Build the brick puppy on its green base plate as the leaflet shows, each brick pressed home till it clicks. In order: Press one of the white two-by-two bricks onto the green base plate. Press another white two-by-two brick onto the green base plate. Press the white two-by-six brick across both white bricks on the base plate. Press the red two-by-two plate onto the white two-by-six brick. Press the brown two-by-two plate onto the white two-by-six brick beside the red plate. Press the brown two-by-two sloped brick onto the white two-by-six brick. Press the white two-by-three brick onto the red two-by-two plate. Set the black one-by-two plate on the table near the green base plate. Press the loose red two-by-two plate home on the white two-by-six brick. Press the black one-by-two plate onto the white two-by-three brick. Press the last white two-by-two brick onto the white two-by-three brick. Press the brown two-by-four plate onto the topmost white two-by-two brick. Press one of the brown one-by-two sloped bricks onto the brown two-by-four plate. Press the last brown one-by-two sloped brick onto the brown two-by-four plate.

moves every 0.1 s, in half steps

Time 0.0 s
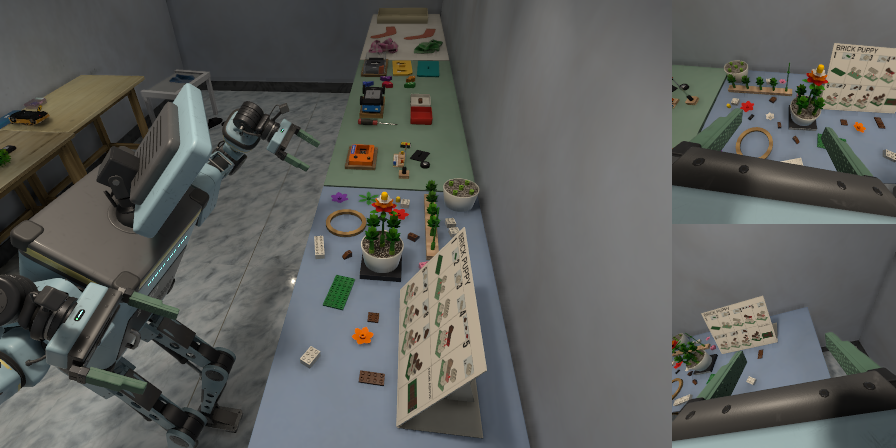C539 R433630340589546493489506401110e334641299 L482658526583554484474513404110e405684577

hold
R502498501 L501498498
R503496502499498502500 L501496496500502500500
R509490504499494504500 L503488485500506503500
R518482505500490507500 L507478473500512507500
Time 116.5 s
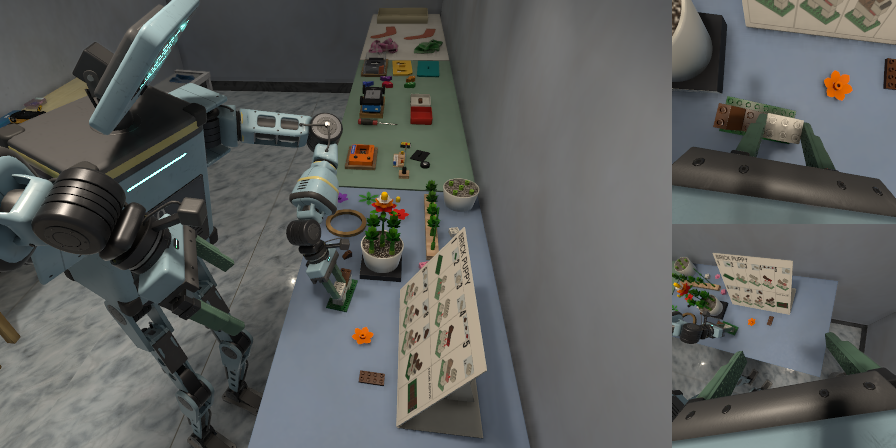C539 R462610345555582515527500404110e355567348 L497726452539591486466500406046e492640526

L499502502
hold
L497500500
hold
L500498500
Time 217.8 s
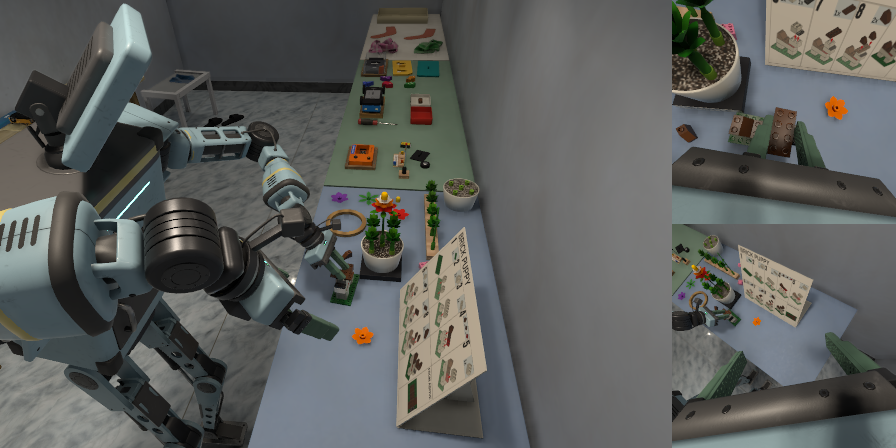C539 R488611341547582533558500418110e386567308 L502716458559579481469501405031e442649537

L500512500
L500518500
L500520500
L499522502
L499526502
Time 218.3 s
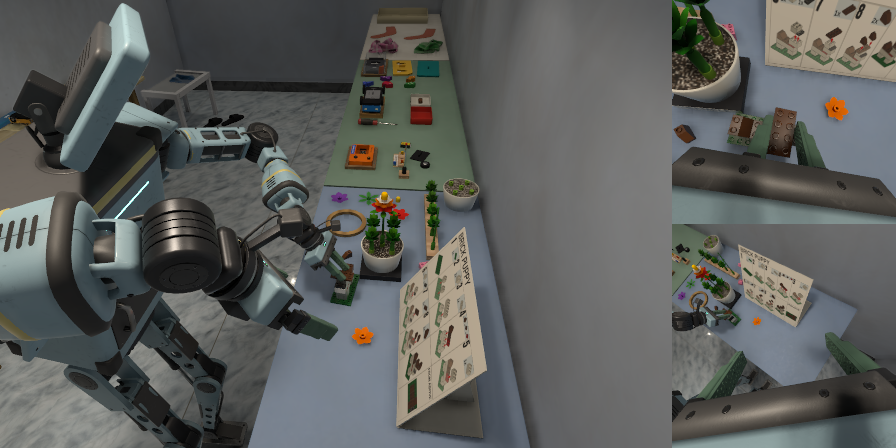C539 R487611341547582533558500418110e386567308 L502717458560578481469500405031e442650537

L499530502
L499536502
L499540502
L499538502
R504502501 L500502500500500503500
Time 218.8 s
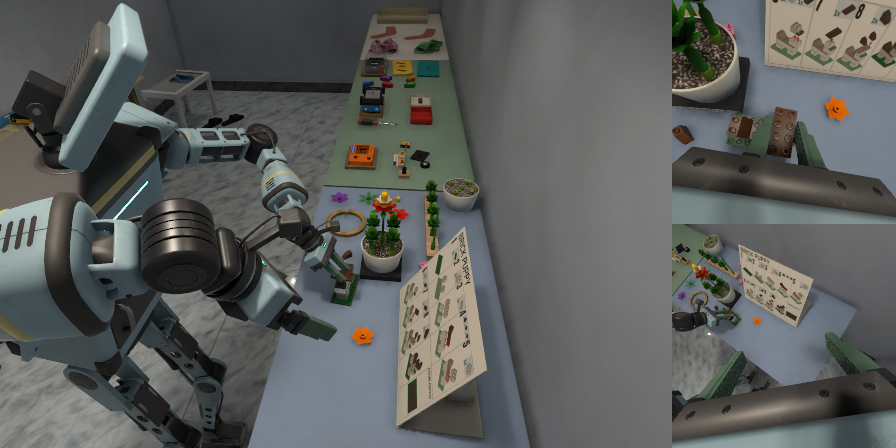C539 R487611341547582533558500418110e386567308 L502718458561577481469500405031e442651537

hold
L504502501
hold
hold
hold
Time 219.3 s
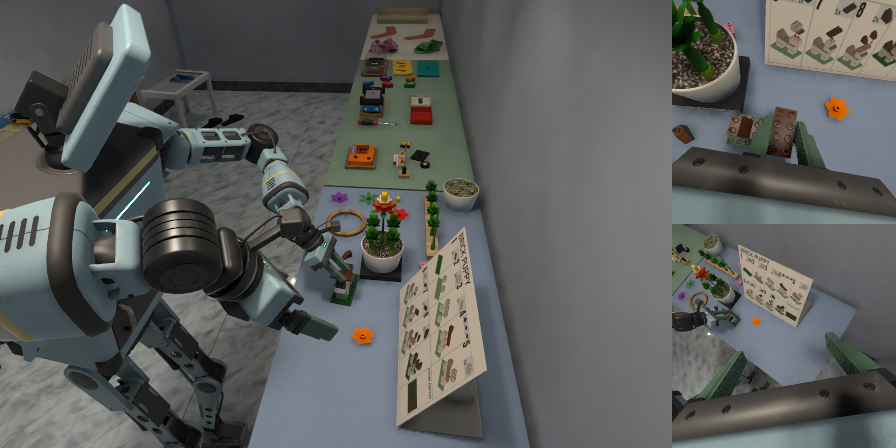C539 R487611341547582533558500418110e386567308 L502718458560578481469500405031e442651537

hold
R503502500 L499502502500500503521
L497504500
L497504500500500503500
hold
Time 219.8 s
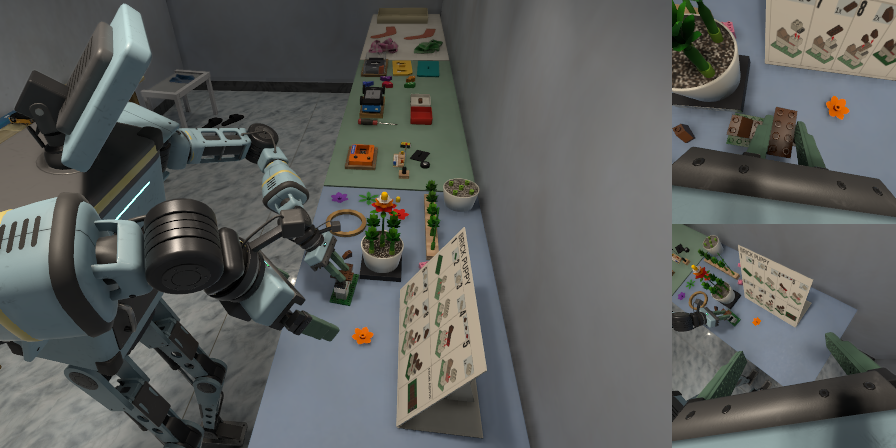C539 R488611341547582533558500418110e386567308 L501718458559579481469500405037e442651537

L500504500
hold
hold
hold
L500498500
L500496500
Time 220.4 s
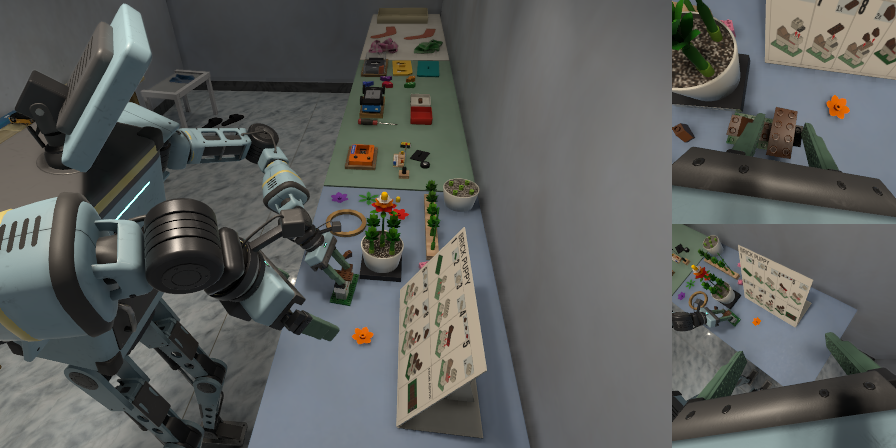C539 R488611341547582533558500418110e386567308 L502718458559579481469500405052e442651537

L500490503
L500482507500498500500
L502472521500492503500
L504464539499486504500
L505468555501480506479
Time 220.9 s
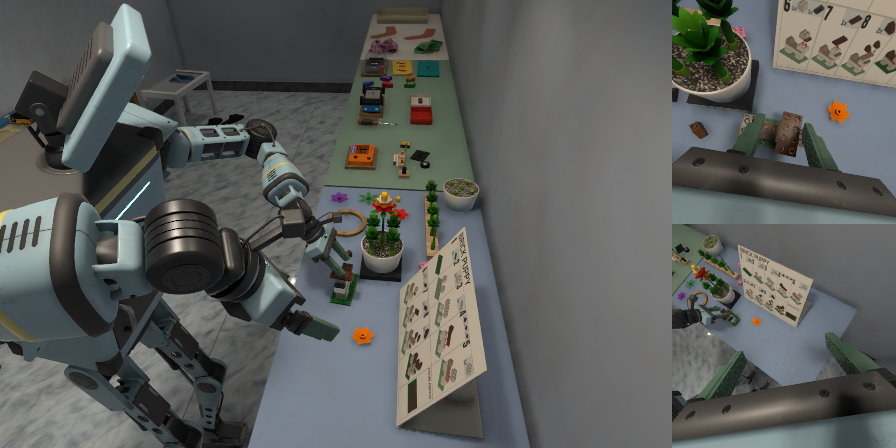C539 R488611341547582533558500418110e386567308 L502713461558580484473500404052e440648540

L502480563501476508500e487476522
L501498562501470508500e490484515
L501516554501466508500
L500530549499466509500
L500538549498466510500
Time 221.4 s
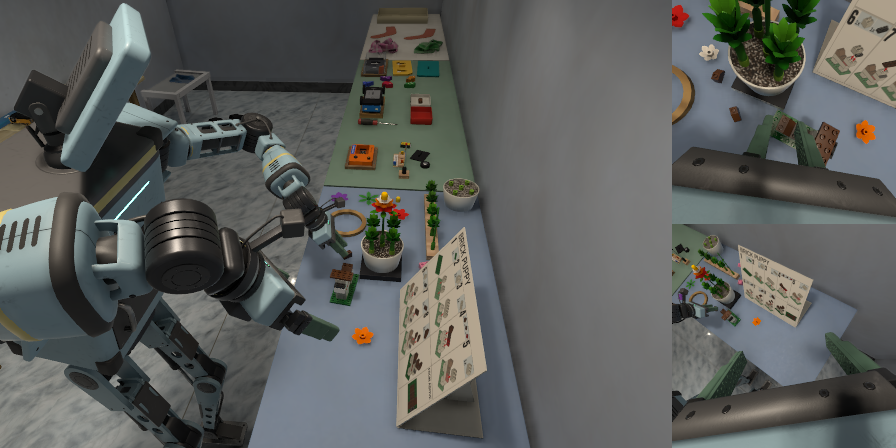C539 R488611341547582533558500418110e386567308 L503712478554584501503499400031e438645544

L502538556498466510500
L506538558499466509500
L507538559499466509500
L507538559498466510500
L507536556497468508500
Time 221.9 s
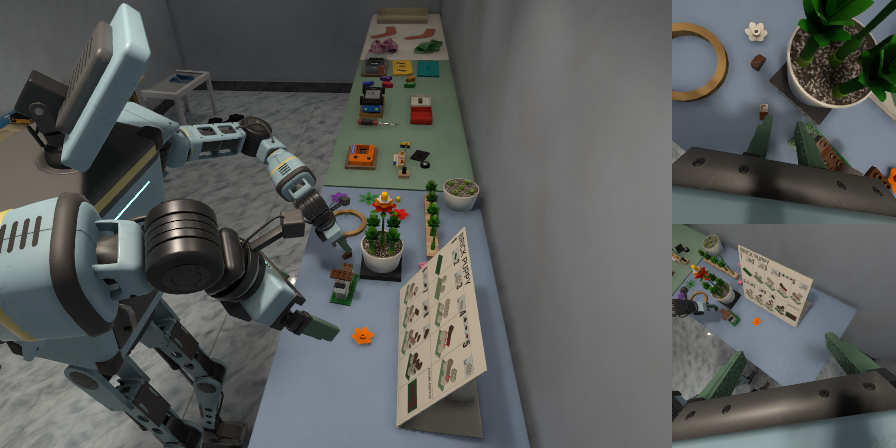C539 R488611341547582533558500418110e386567308 L505723494542589515535499406031e436648544

L505538548498474506500e502504497
L505534535498480506500
L504526522499488504500
L502518511499494502500
L501510506
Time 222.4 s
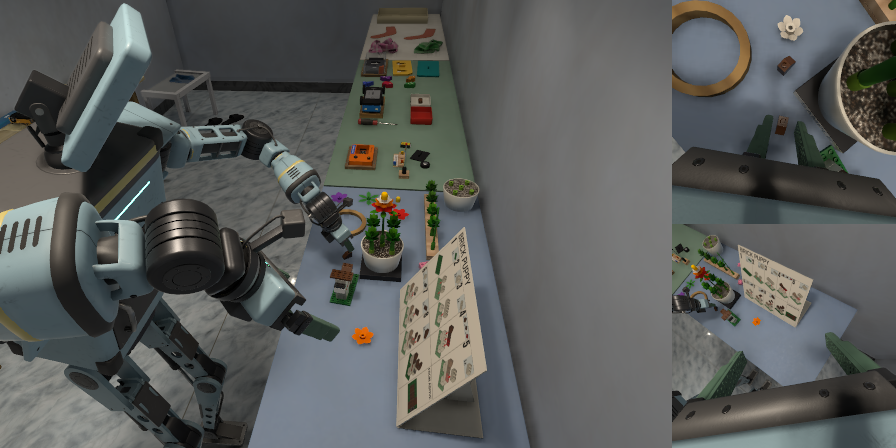C539 R488611341547582533558500418110e386567308 L507731502535591520550500413031e437650543

L499506502
hold
hold
hold
L501506498
L501514498502502501500
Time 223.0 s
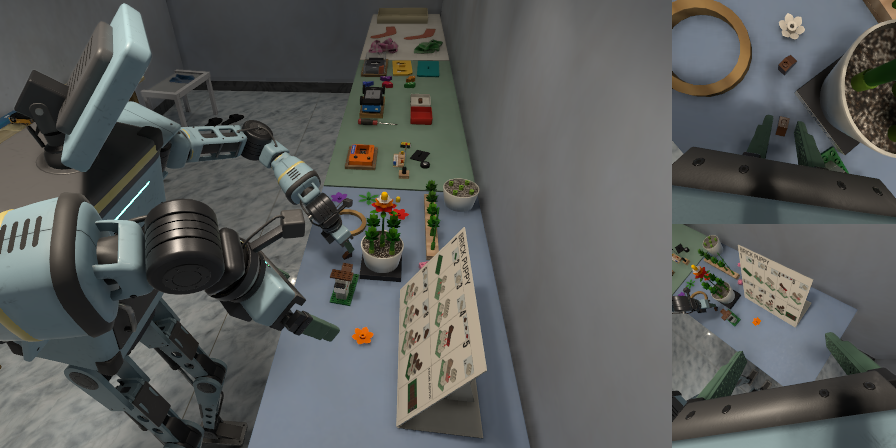C539 R488611341547582533558500418110e386567308 L507732502535591520550500413031e437651542

L501526498
L503532500500502500500
L501524498
L500512500
hold
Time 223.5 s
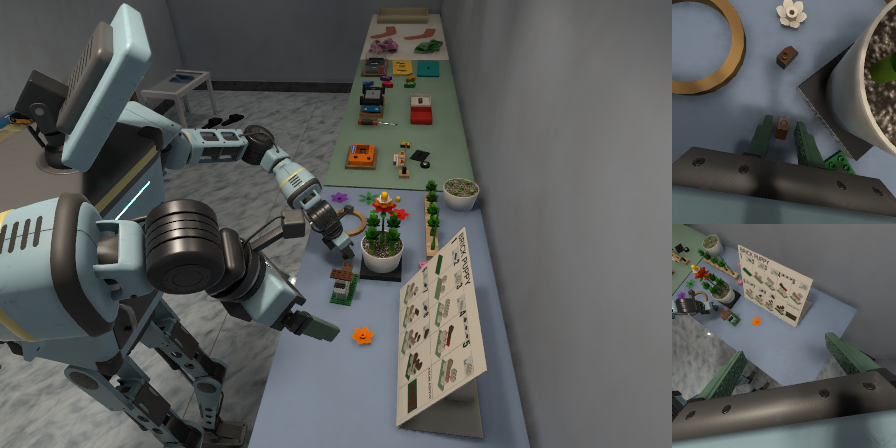C539 R488611341547582533558500418110e386567308 L507738502535591520549500413031e438654540

hold
L500500500500500500469
hold
hold
hold
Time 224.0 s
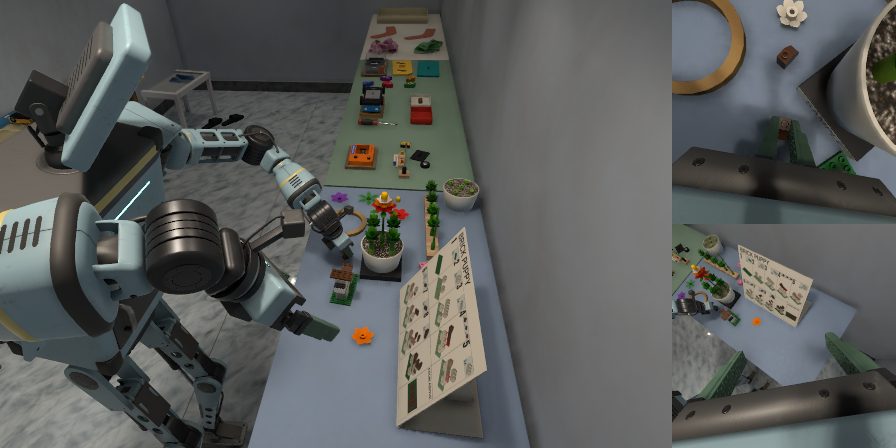C539 R488611341547582533558500418110e386567308 L507739502535591520549500413015e438654540

hold
L500498500
L500494500
L497484498500498500500
L493472493500494500500
L487456484500488500500
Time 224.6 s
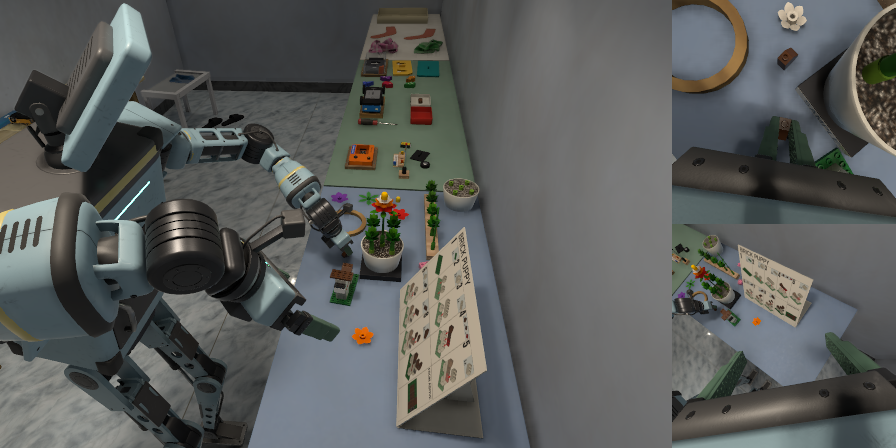C539 R488611341547582533558500418110e386567308 L506735502535591521551500414014e437652541

L485442472500480500500
L485436462500474500500
L486436451500468500500
L493442441500466500500e538492460
L502450431500466500500e546496445
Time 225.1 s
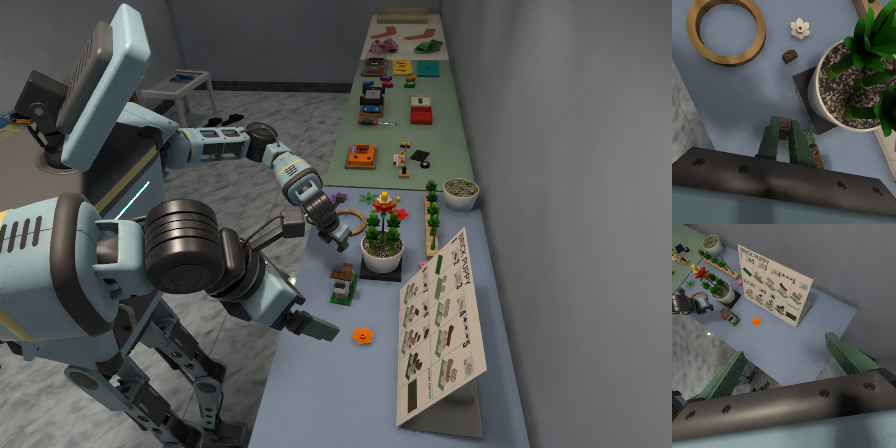C539 R488611341547582533558500418110e386567308 L502718490529591528571500429014e443650537

L510462424502464501500e551504428
L513474419502464501500e550510418
L514476414500466500500e547508413
L513478416498466499500
L511484425498470499500
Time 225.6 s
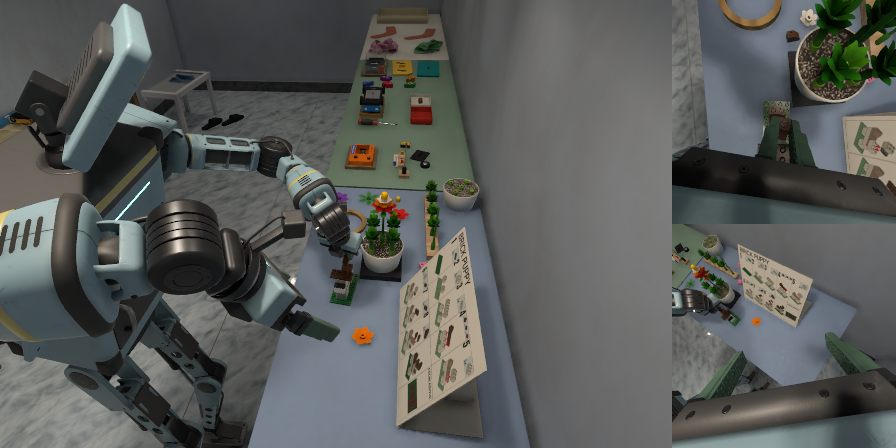C539 R488611341547582533558500418110e386567308 L505710468517591537590500457014e455651515

L508494440500476500500
L503502461501484498500
L501508478501492498500
L500510490
hold
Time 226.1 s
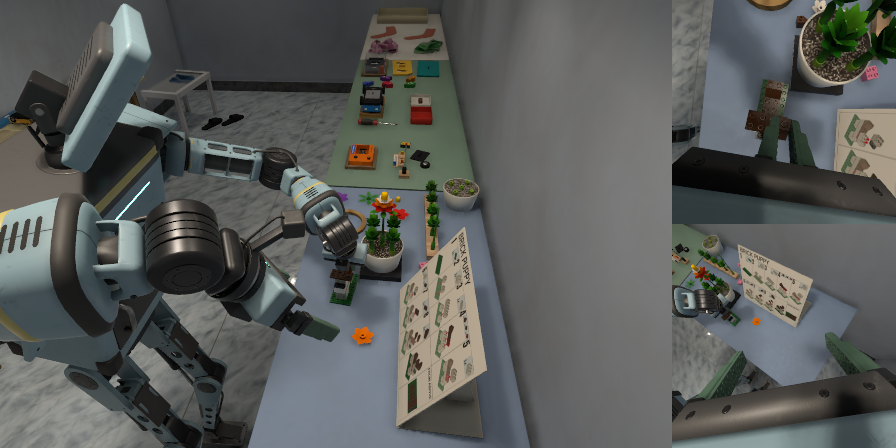C539 R488611341547582533558500418110e386567308 L506710458513591539595500469014e458653503

L500502500
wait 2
L500502500499498502500
hold
L500500500500500500500
hold
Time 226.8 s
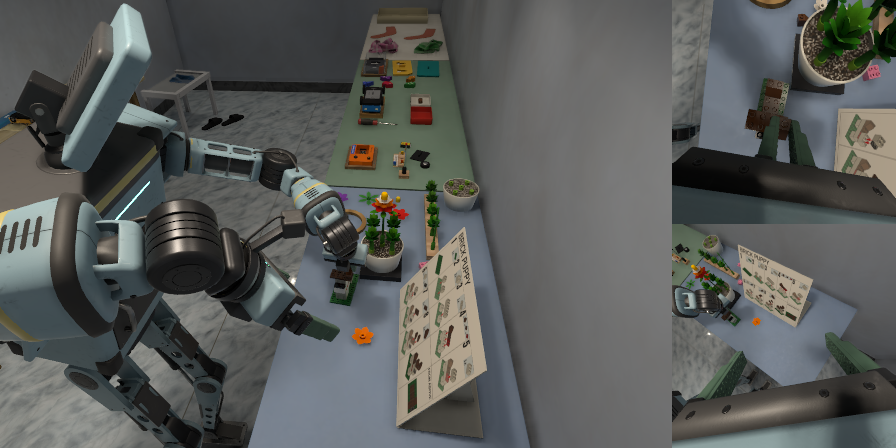C539 R488611341547582533558500418110e386567308 L506711458512591539595500470014e458653503

hold
L502502501
L502504501
L500506503
L499508502
L500510500500498500500
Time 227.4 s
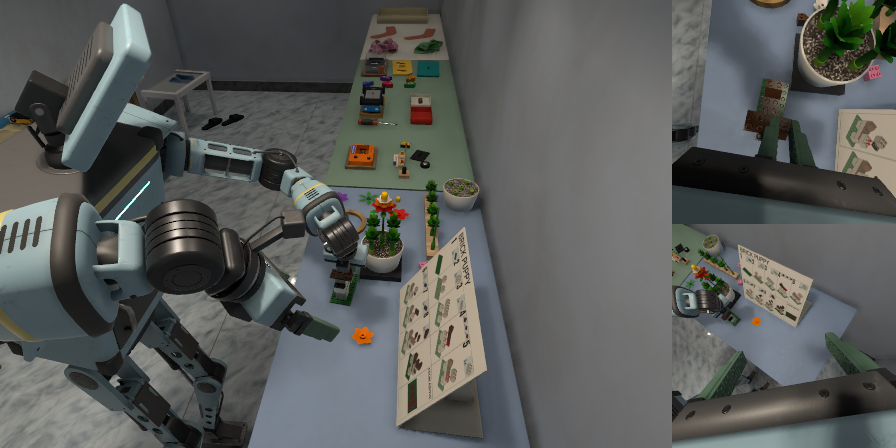C539 R488611341547582533558500418110e386567308 L506712459512591539595500470014e458653503

L500510500
L500508500
L500508500
L500510500
L500510500
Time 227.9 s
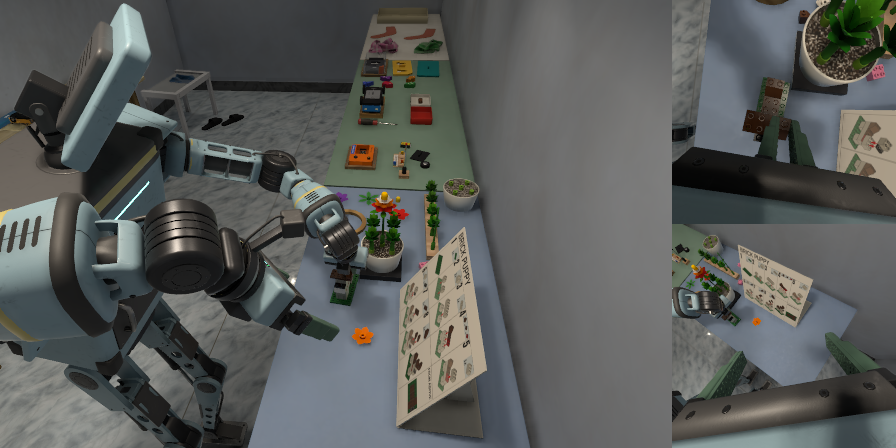C539 R488611341547582533558500418110e386567308 L506714459512591539596500470014e458654502

L500508500
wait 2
L500504500
L500500500
hold
L500500500500500500521
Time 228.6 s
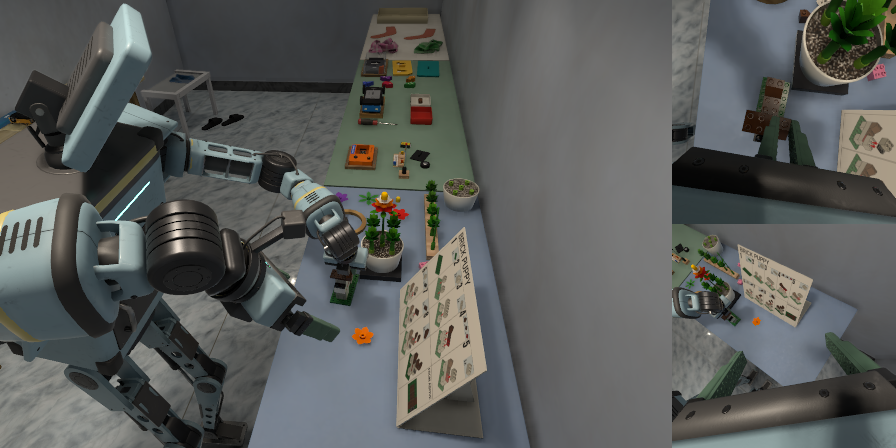C539 R488612341547582533558500418110e386567308 L506714459512591539596500470014e458655502

hold
hold
hold
hold
L501498498
L500492500
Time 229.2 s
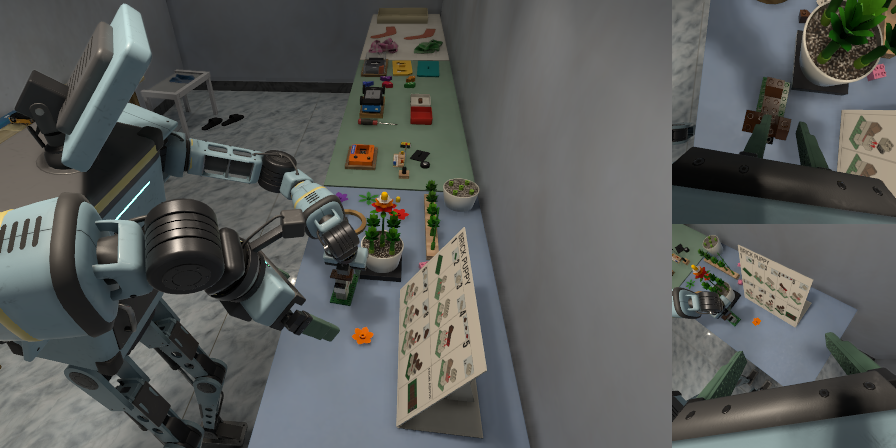C539 R488611341547582533558500418110e386567308 L506714459512591539596500470035e458654502

L500480500500502500500
L499470504500504500500
L497468518500508500500
L494474533503514500495
L489484551503522500500
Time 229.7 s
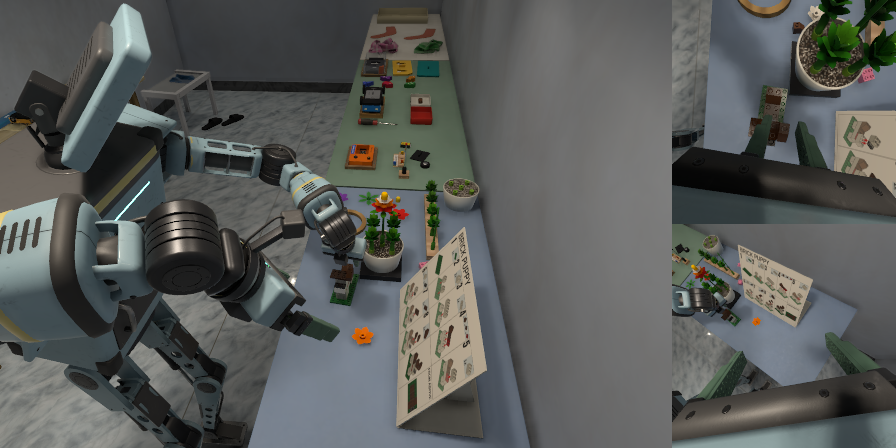C539 R488611341547582533558500418110e386567308 L505707462515591539593500464030e457651508

L484496565504530498500
L483508573504534498500
L483514576504536498500
L487516577504536498500
L490520576504536498500
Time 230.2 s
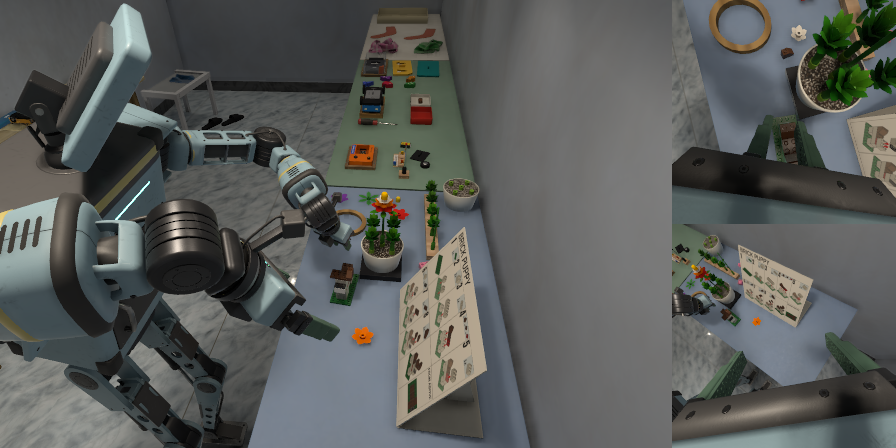C539 R488611341547582533558500418110e386567308 L502709482529589535577499437030e448649530

L494522574504534498500
L501524572504532498500
L510524569502532497500e456482552
L517526566502534497500
L526526560503536495500
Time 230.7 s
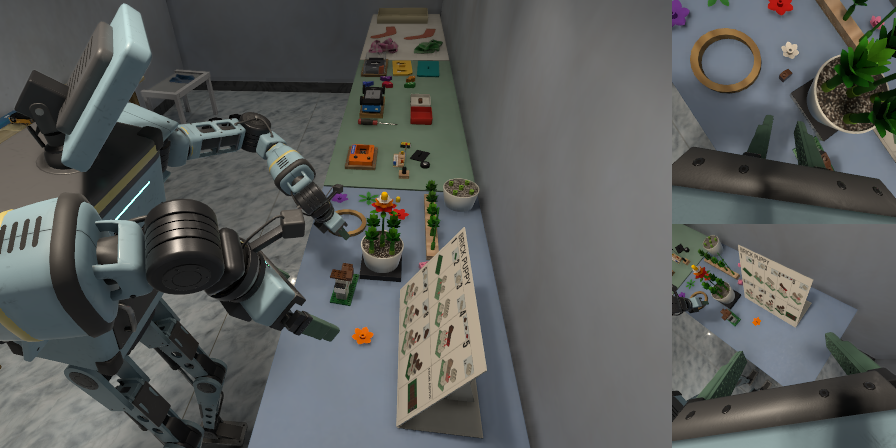C539 R488611341547582533558500418110e386567308 L503715501542587526553500415030e435645546

L531528556503536495500
L540528550501536496500
L545528544501536496500
L548528536502536494500
L550528530502534494500
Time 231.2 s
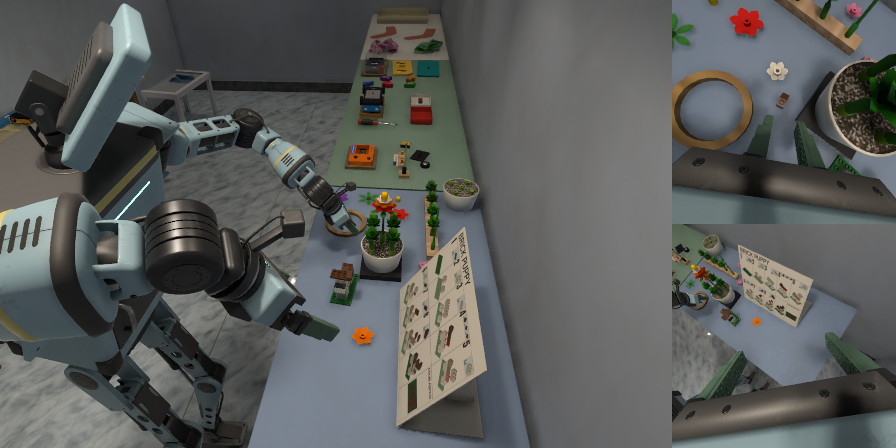C539 R488611341547582533558500418110e386567308 L515724514553584511521500402030e430644551

L548528522501530496500
L544526514500524497500
L533524509501516498500
L521520505501510498500
L510512502e510500492
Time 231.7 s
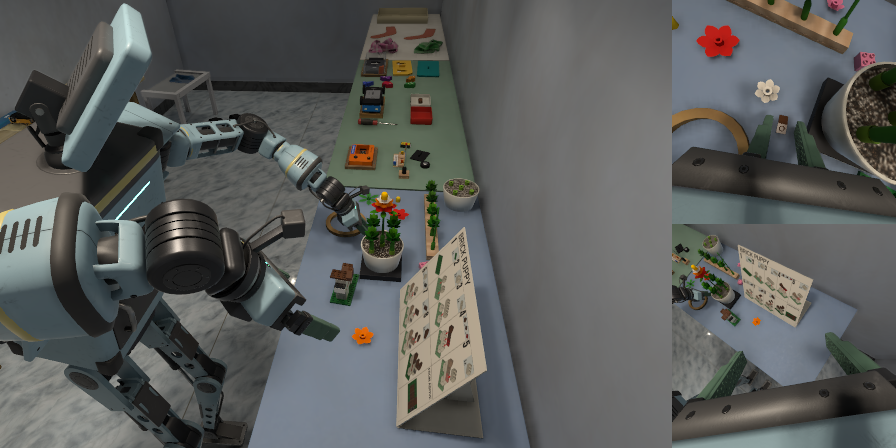C539 R488611341547582533558500418110e386567308 L525731517556583501501500400030e433647547

L503506500
hold
L500500500
hold
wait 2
L500506500
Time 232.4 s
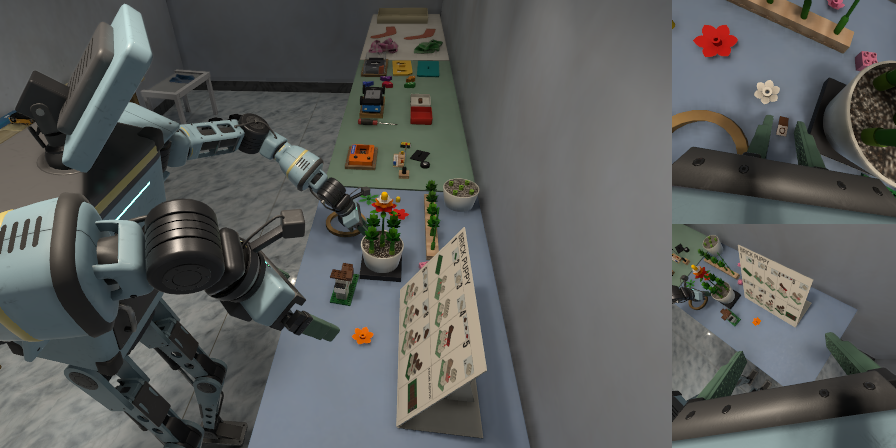C539 R488611341547582533558500418110e386567308 L526731517556583501501500400030e434647547

L501516498500502500500
L501526498
L500530500500502500500
L498524499
L500512500
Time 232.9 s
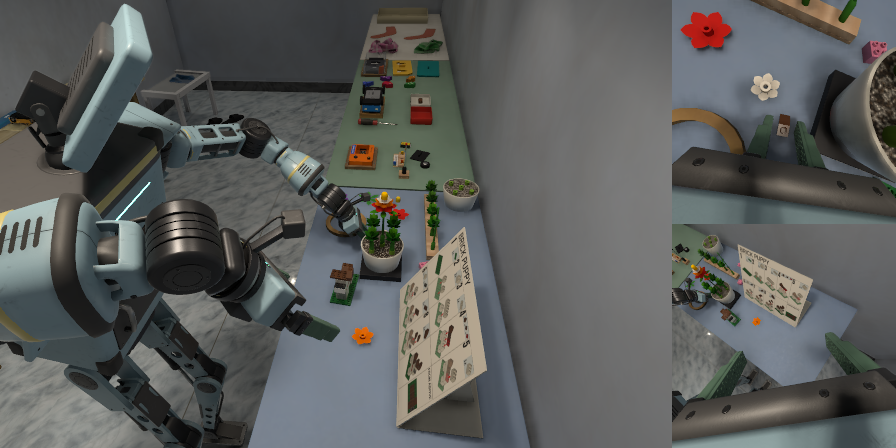C539 R488612341547582533558500418110e386567308 L526738517556583499499500400030e435650545

L500504500
hold
hold
L500500500500500500469
hold
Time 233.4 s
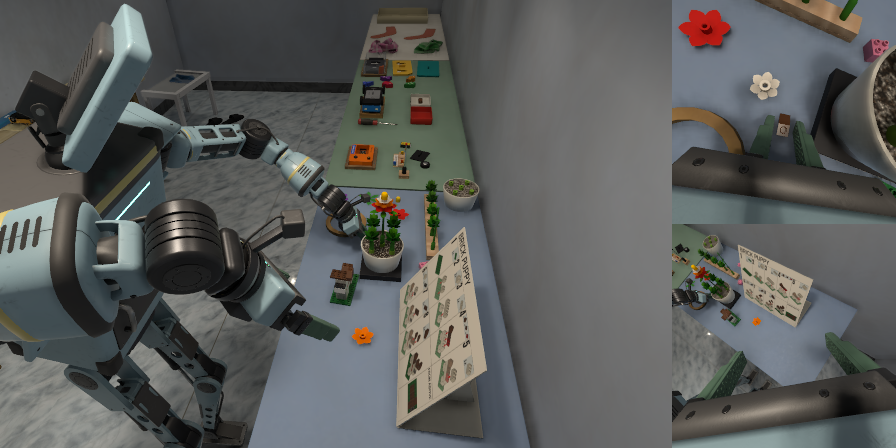C539 R488611341547582533558500418110e386567308 L526738517556583500499500400020e435650544

hold
hold
hold
L500498500
L500494500
L498486499500502500500
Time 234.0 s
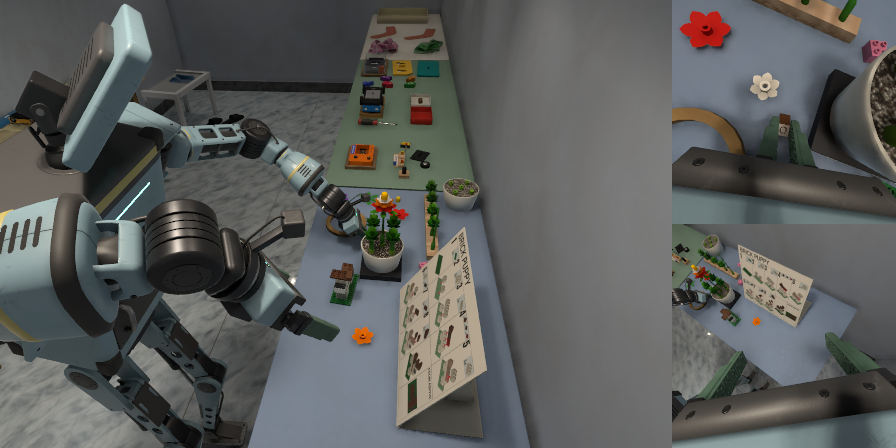C539 R488611341547582533558500418110e386567308 L526737517556583499499500400014e435650545

L494480498500506500500
L487474494500514500500
L482470487500520500500
L477470481500526500500
L470476476500532500500
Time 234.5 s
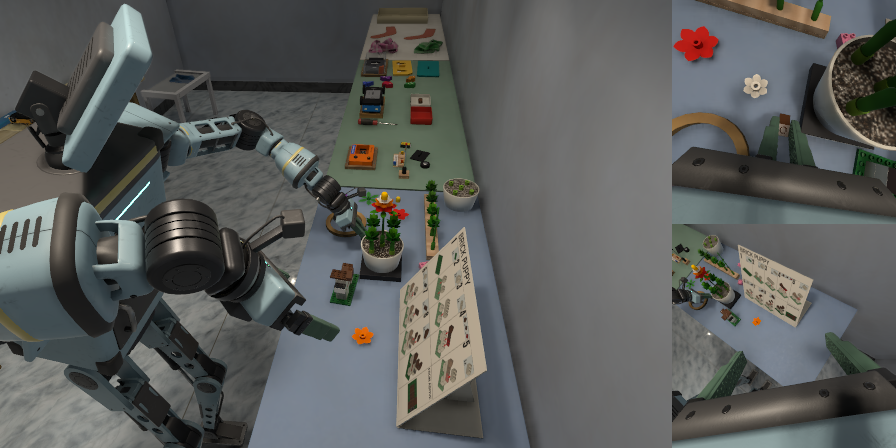C539 R488611341547582533558500418110e386567308 L521730514555583490481500402014e431645550

L469478471499536502500
L469478468499536502500
L467478467500536500500e488476514
L465480466500536500500
L467480464500536500500
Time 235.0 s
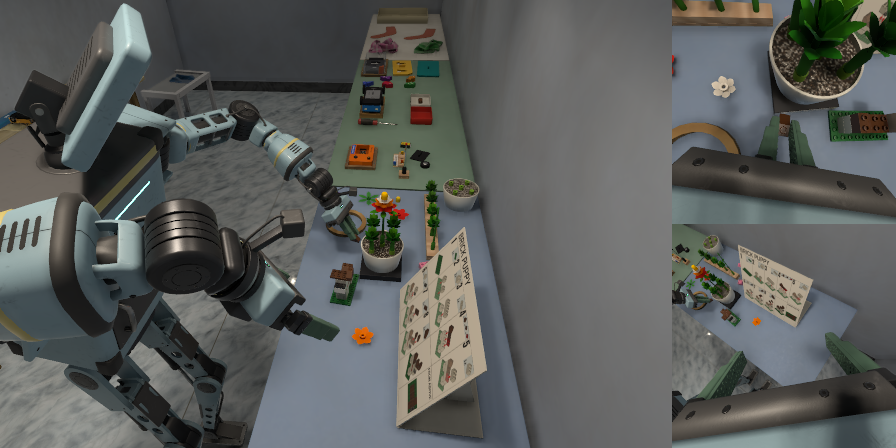C539 R488611341547582533558500418110e386567308 L512723505549583472449500414014e427639554

L467482464499536502500
L468482463499536502500
L469482461500536500500
L472482460500536500500
L473482462500536500500
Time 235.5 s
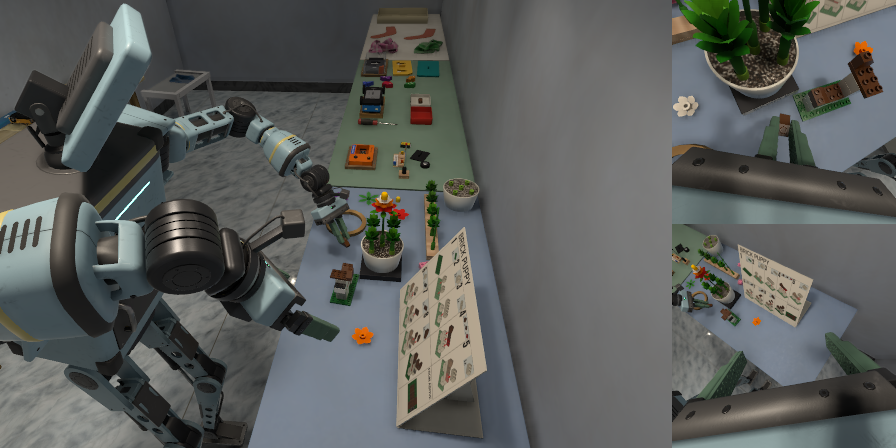C539 R488611341547582533558500418110e386567308 L503718495536583457423500436014e425637556

L473484462502536501500
L474484460502536501500
L477482459500536500500
L478484462500536500500
L480486462500536500500
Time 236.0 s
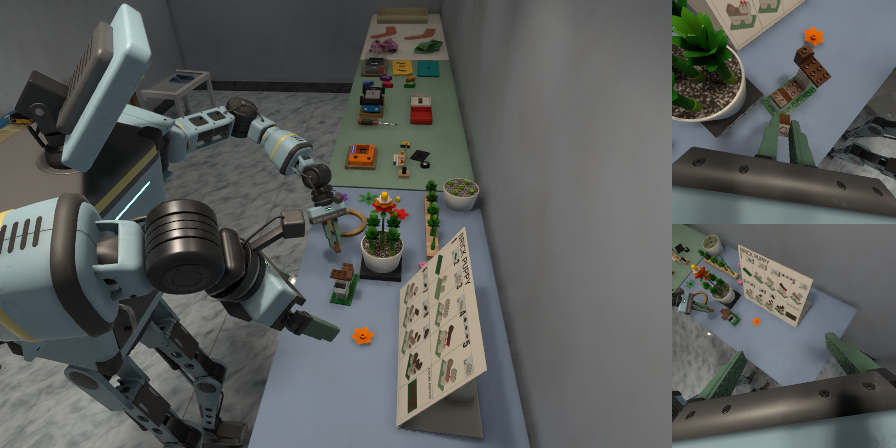C539 R488611341547582533558500418110e386567308 L496714485520583448406500465014e426637555

L482486460499536502500
L486486461499536502500
L489486460500536500500e529498479
L492486460500536500500
L494488459500534500500
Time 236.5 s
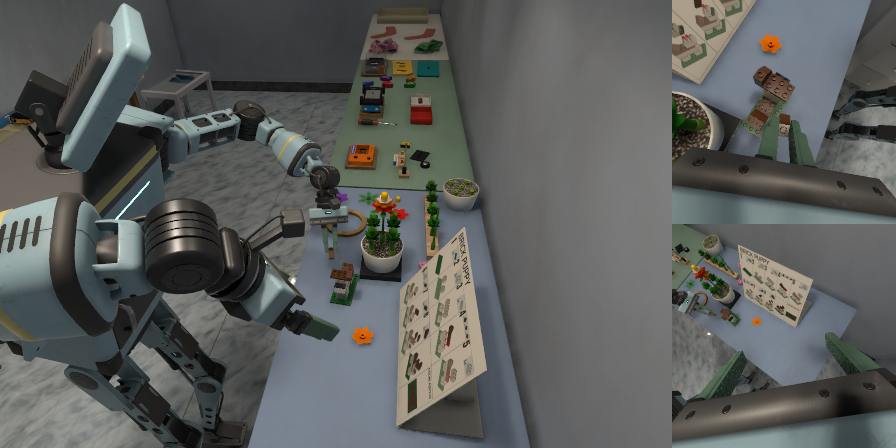C539 R488611341547582533558500418110e386567308 L492710474500583444400500499014e433638550

L496492458502534501500
L499494460502534501500
L504498463500530500500
L507502469500524500500
L506508477500516500500
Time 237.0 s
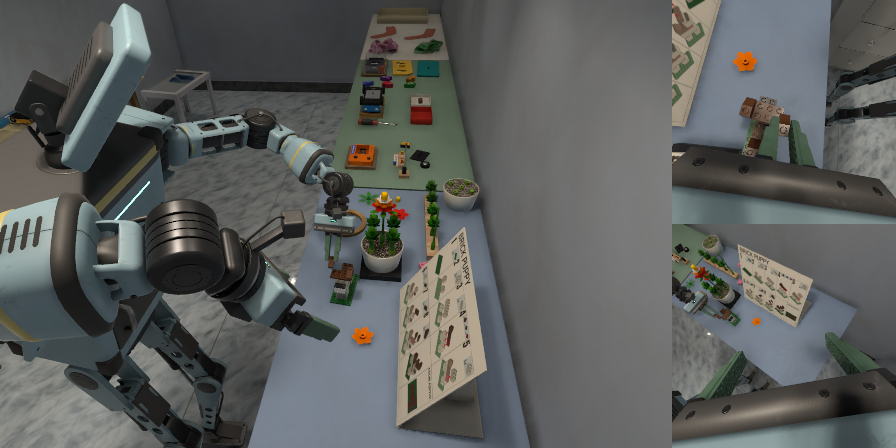C539 R488611341547582533558500418110e386567308 L492709464485583446404500527014e442640541

L505510486500510500500
L503508492
L502506497
L500504500
hold
hold
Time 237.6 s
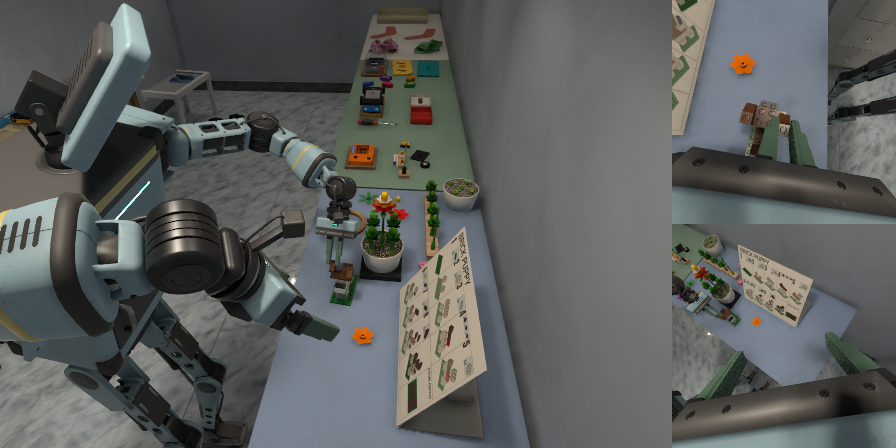C539 R488611341547582533558500418110e386567308 L493711462483583447404500530014e444642538

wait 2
L501500496
L503502492
L502504490
L501504491
L501506496
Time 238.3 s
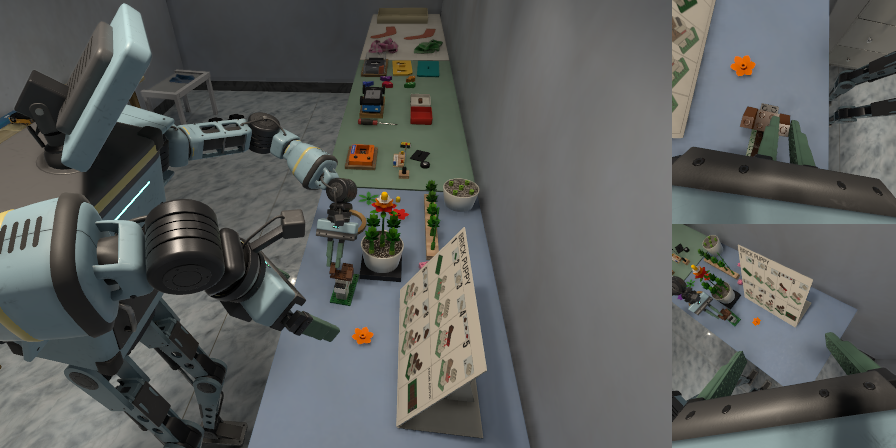C539 R488611341547582533558500418110e386567308 L493711461483583447404500530014e445642537

L501508498
L500508500
L500506500
L500510500
L500512500
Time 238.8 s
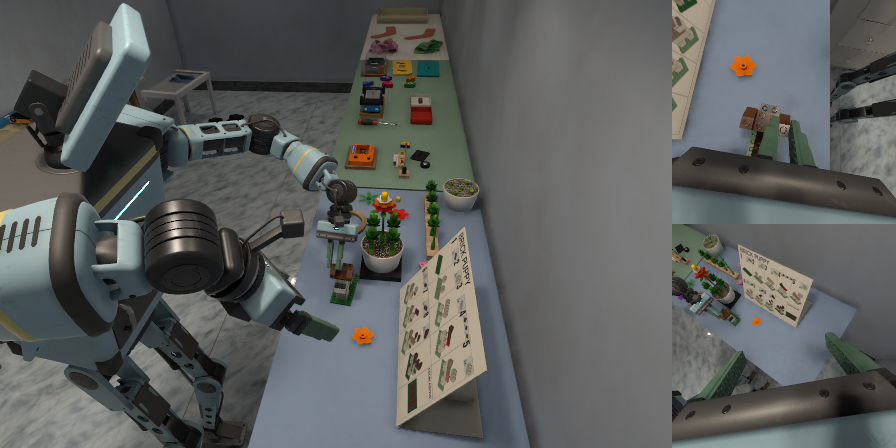C539 R488611341547582533558500418110e386567308 L493712460484582446404500529014e445643537

hold
hold
L499502502
L499494502
L502490501
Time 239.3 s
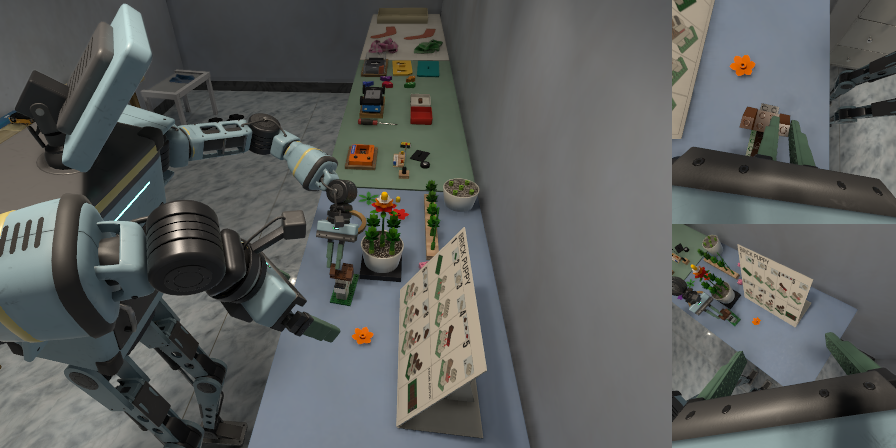C539 R488612341547582533558500418110e387567308 L493712460483583447404500529014e445643537

L503490500
hold
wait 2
L501502498
L500504497500498500500
L498506499
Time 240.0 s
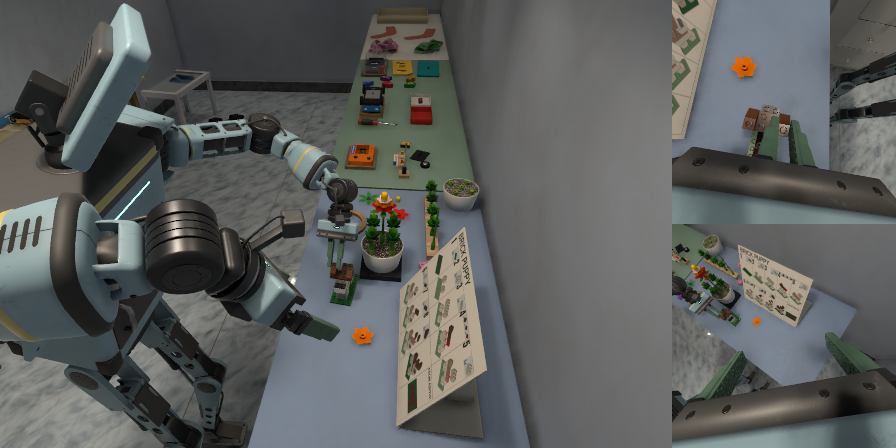C539 R488611341547582533558500418110e386567308 L494711460484583446404500529014e445642537

L499510502
L500510500
L500510500
hold
hold
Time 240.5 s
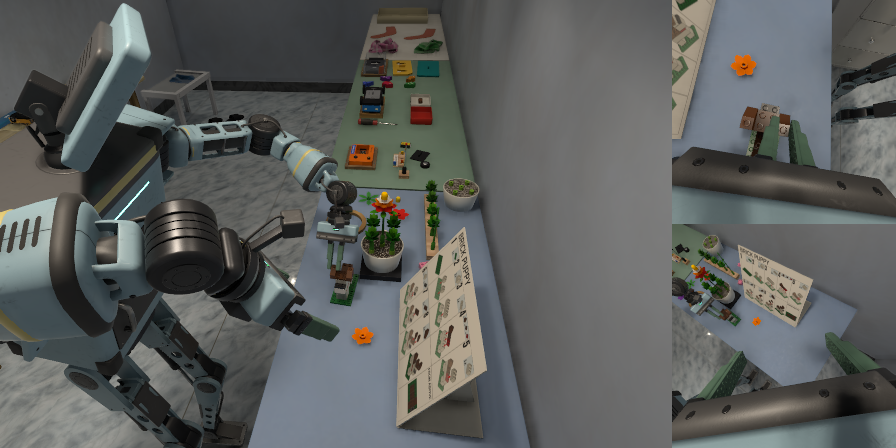C539 R488611341547582533558500418110e386567308 L494713460484583446404500529014e445643536

hold
L500506500
L500508500
L500510500
L499510502
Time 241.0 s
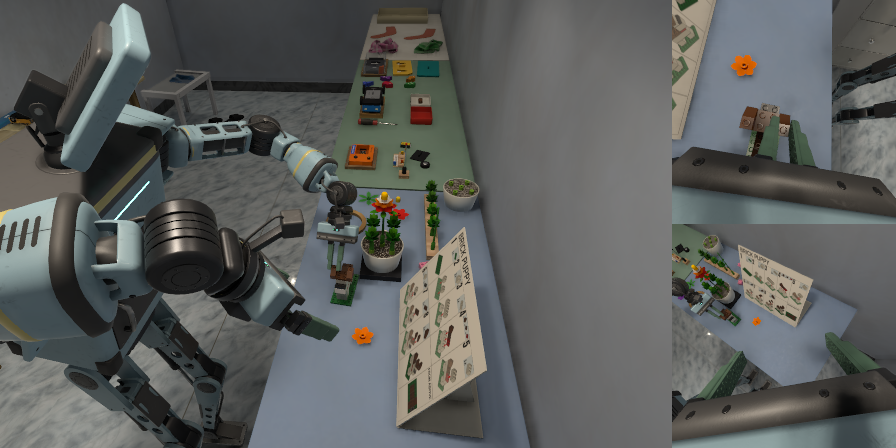C539 R488611341547582533558500418110e386567308 L494714460484582446404500529014e445643536

L499512502
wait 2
L499506502
L499502502
L499500502
L499500502502500501521
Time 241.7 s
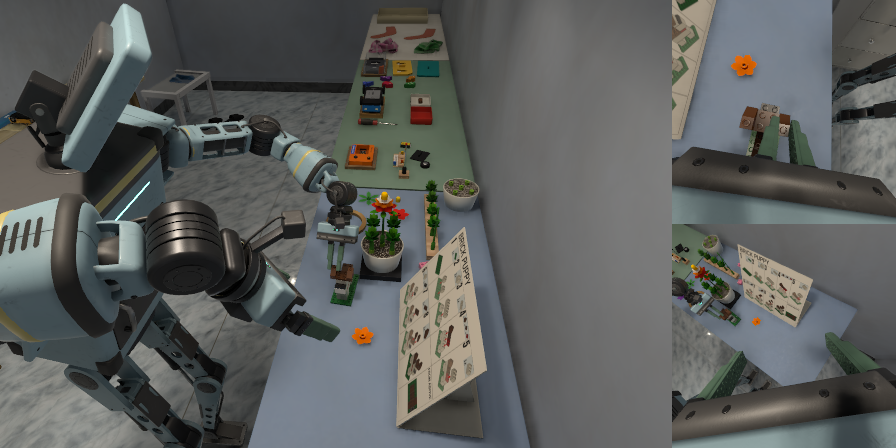C539 R488612341547582533558500418110e386567308 L494713460484583446404500529014e445643536

hold
hold
hold
hold
L500496500
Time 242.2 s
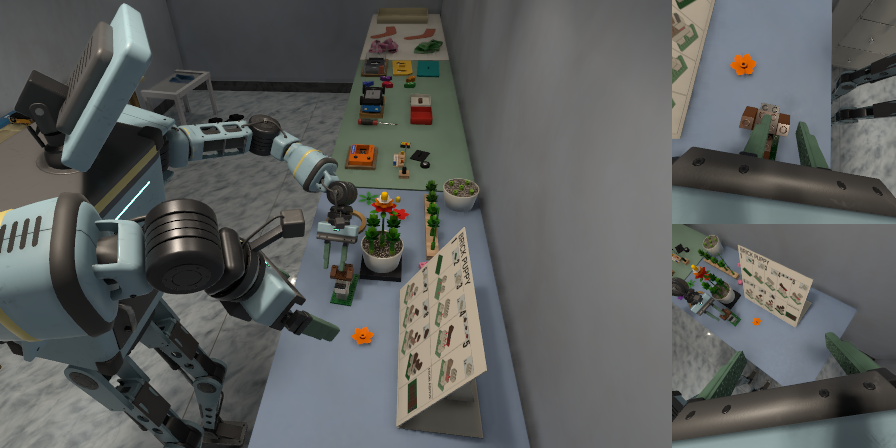C539 R488611341547582533558500418110e386567308 L494713460484583446404500529035e445643536

L500490500
L500478500
L496470499
L485462497500494500500e490474518
L473460493500488500500
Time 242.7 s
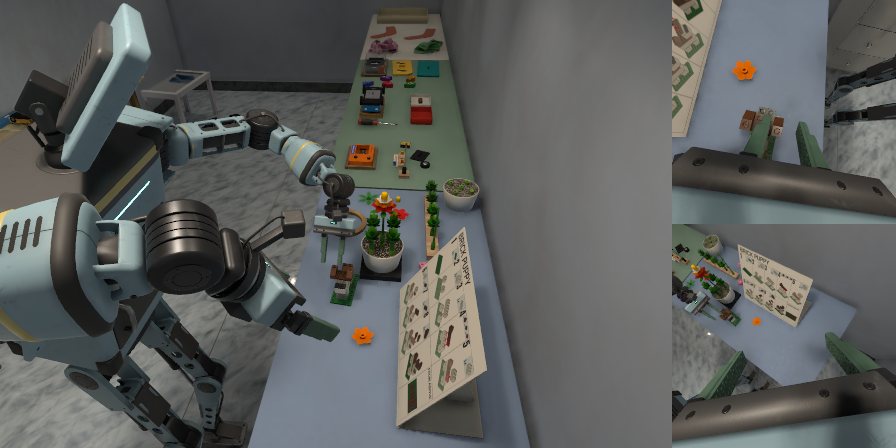C539 R488611341547582533558500418110e386567308 L491706460486583446403500525035e444640539

L460456487498478499500
L448460480500472500530
L437462475500468500500
L431466473500464500500
L429470472499462502500
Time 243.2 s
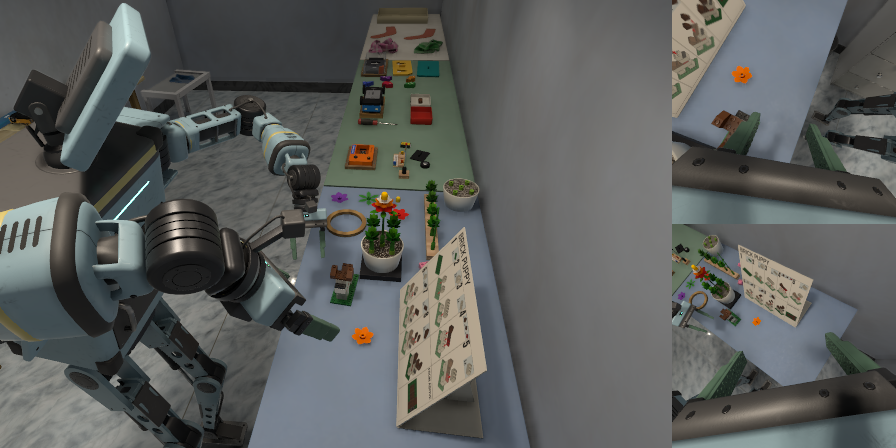C539 R488611341547582533558500418110e386567308 L477696455501583445400501500065e435633549

L432474472499464502500
L441482476499468502500
L453486479499472502500
L469492485499480502500
L484496491500488500500
